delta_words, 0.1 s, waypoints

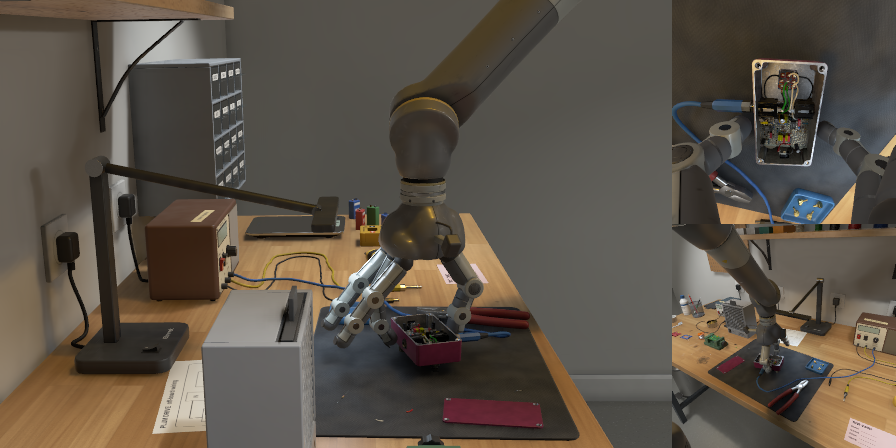R 110 385 1037, 0 100 0, -97 0 -24, 70, tips 0 -48 176, 30 119 162, 0 46 178, -30 121 160. Camera 1289, 0 22 97, 100 2 0

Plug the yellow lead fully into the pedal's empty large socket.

R right 1 up 11 tipaway 0 open 2t500499500i500505497m500500500r500503498
